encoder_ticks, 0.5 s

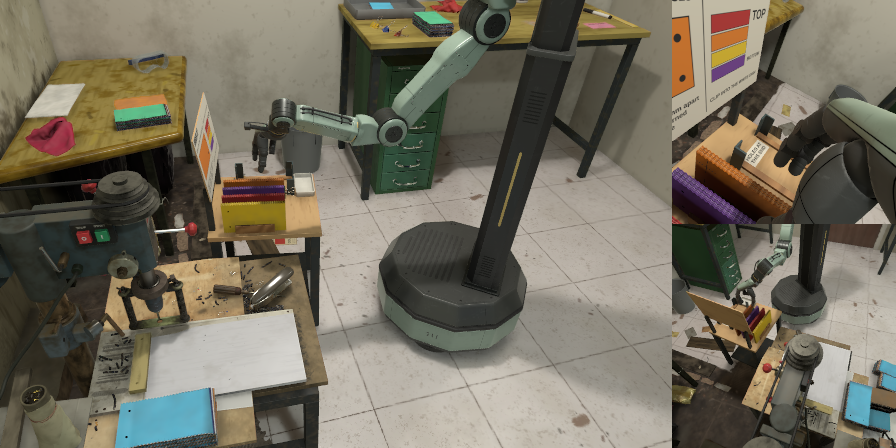R joints -39 35 75 -36 -97 87, 670 322 701, 16 15 -98, 60 -80 -2, 56, tips 20 17 149, 30 91 150, 8 94 150, -13 48 80. Torso joints 442. Base. Camera -102 1542 1561, 29 -73 -62, -92 -39 3
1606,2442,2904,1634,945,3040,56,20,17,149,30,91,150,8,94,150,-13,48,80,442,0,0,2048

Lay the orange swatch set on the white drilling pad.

1612,2460,2870,1627,928,3116,30,20,29,149,30,79,150,8,79,150,-13,48,81,442,0,0,2048
